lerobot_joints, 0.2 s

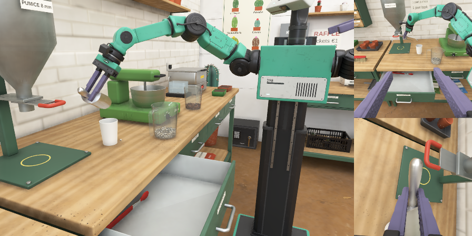R joints -29 136 -28 56 -15 39 -55, 520 -630 1092, 46 -38 -81, 4 -90 44, 16. L joints 62 48 -18 99 -57 86 -30, 382 79 1290, 7 -93 -35, -100 -8 3, 80. Torso joints 764. Camera 1154 -49 1246, -89 -37 -28, -38 92 0
{"right_j1.pos": -29.2, "right_j2.pos": 135.5, "right_j3.pos": -28.1, "right_j4.pos": 56.4, "right_j5.pos": -14.8, "right_j6.pos": 39.1, "right_j7.pos": -54.5, "right_grip.pos": 19, "left_j1.pos": 62.2, "left_j2.pos": 48.2, "left_j3.pos": -18.2, "left_j4.pos": 98.9, "left_j5.pos": -57.1, "left_j6.pos": 86.2, "left_j7.pos": -30.2, "left_grip.pos": 100, "t1.pos": 764.1}

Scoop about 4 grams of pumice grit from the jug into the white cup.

{"right_j1.pos": -30.5, "right_j2.pos": 139.7, "right_j3.pos": -34.1, "right_j4.pos": 59.3, "right_j5.pos": -3.5, "right_j6.pos": 37.0, "right_j7.pos": -59.9, "right_grip.pos": 0, "left_j1.pos": 62.2, "left_j2.pos": 48.3, "left_j3.pos": -18.1, "left_j4.pos": 98.9, "left_j5.pos": -57.0, "left_j6.pos": 86.2, "left_j7.pos": -30.2, "left_grip.pos": 100, "t1.pos": 763.7}
